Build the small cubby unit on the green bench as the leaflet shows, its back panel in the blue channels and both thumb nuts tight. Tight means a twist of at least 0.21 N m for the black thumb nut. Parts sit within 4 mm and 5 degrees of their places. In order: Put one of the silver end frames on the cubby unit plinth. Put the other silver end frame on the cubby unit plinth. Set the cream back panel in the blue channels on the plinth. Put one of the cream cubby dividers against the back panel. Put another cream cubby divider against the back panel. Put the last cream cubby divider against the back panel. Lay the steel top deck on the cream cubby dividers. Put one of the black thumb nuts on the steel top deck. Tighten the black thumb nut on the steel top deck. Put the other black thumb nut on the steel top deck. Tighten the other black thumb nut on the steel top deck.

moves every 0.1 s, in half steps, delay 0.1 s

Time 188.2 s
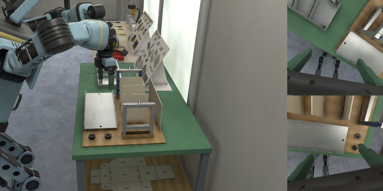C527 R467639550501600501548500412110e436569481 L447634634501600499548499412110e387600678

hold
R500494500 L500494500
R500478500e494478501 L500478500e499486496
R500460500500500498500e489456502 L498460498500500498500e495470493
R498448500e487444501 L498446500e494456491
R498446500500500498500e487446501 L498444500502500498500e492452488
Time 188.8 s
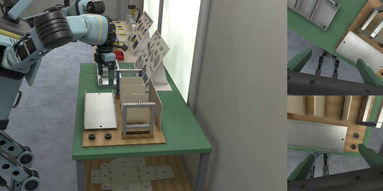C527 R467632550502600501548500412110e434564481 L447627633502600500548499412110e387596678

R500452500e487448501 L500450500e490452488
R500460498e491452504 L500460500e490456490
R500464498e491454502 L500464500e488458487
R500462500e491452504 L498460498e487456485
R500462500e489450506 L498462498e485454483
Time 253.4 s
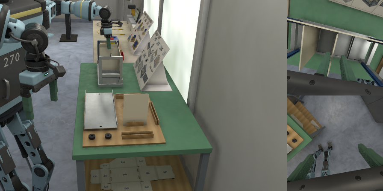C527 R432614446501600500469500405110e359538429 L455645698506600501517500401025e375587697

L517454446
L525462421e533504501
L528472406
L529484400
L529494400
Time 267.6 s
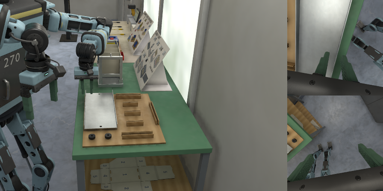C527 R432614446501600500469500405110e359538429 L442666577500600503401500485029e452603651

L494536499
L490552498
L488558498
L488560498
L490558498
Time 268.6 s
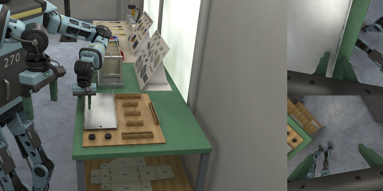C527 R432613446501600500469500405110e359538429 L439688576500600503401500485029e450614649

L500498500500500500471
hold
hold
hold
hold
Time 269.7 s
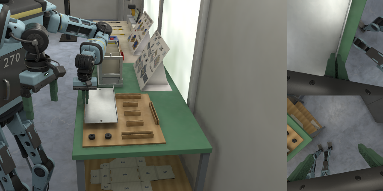C527 R432613446501600500469501405110e359538429 L440678578499600502401499485003e451608651

L529402545e481442553
L528406551e470446555
L529408557e461450557
L526414563500498498500e455456560
L522420570e446462560
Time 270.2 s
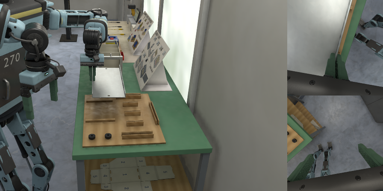C527 R432613446501600500469501405110e359538429 L447651590499600502401499485003e444593666

L518426579
L512434588
L503450595
L497462602
L490478604
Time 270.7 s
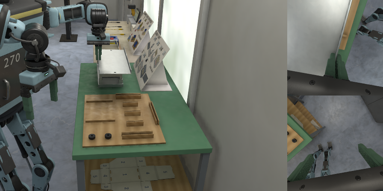C527 R432613446501600500469501405110e359538428 L451633613498600501401498485003e425586684

L486488607502498498500
L484498607
L482504607e388504528
L480508606e390508520
L482510607503498496500e400506510
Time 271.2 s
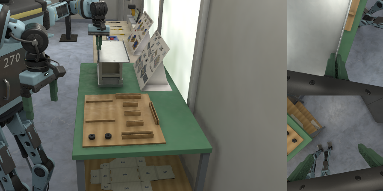C527 R432613446501600500469501405110e359538428 L447631642497600501401497485003e394586696

L484512607e409504503
L484512605e423504498
L486510607e434502494
L488508608e446502495
L490506604e462502494
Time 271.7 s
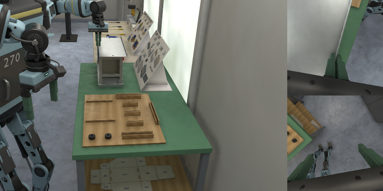C527 R432614446501600500469501405110e359538429 L442635671497600500401497484003e371587696

L494504599e472500496
L496504579e484500497
L499498555e490500498
L501498527
L501496506
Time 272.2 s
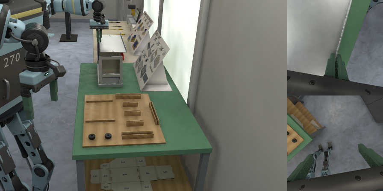C527 R432614446501600500469500405110e359538429 L440637695497600500401497484003e365587696

L500496498500500498500
L500498498
hold
L502498500501500496500
hold
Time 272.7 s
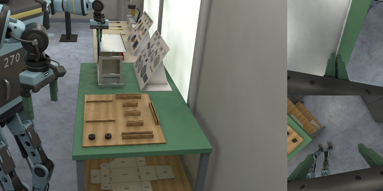C527 R432613446501600500469500405110e359538429 L441637695497600500401497484003e365587696

hold
L492502498
L484506497
L483510494
L487512495501500496500
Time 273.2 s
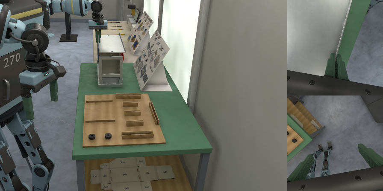C527 R432614446501600500469500405110e359538429 L438638695498600500401498484003e363588695

L492512498
L498510500
L502508500
L502506500
L500504500
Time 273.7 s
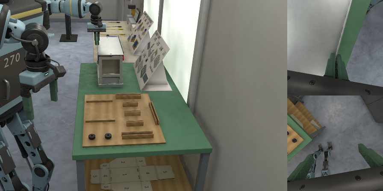C527 R432614446501600500469500405110e359538429 L437642695499600500401499484003e361588695

hold
hold
L500496498
hold
L500502500
L500508500
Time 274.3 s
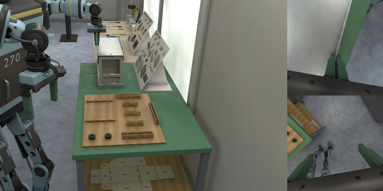C527 R432613446501600500469500405110e359538429 L437642695499600500401499484003e360588695

L500510500
L500508500
L500504500
hold
hold
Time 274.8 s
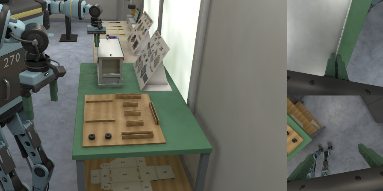C527 R432613446501600500469500405110e359538429 L437645695499600500401499484003e360588695

L500502500500500500523
hold
hold
hold
hold
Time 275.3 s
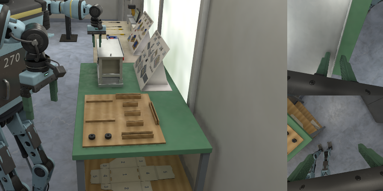C527 R432614446501600500469500405110e359538429 L437645695499600500401499484026e361588695

hold
L500488500
L500470498e502504500
L503456486
L507454469500498500500
L512460443500492500500
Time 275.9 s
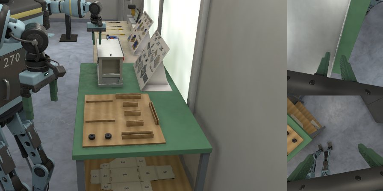C527 R432613446501600500469500405110e359538429 L437639694499600500401499484026e361588695

L519470418500486500500
L521482402500480502500e543500509
L522494396498474502500e551504509
L522502396498468500500e560500506
L522508396498468500500e569496504
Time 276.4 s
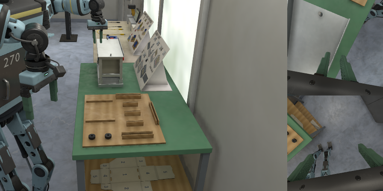C527 R432614446501600500469500405110e359538429 L442632671499600501405499469026e370587696

L522512396498468500500e577496502
L521518398500466500500e586498498
L521520398500466500505
L519522398498468502500
L521522398498468500505
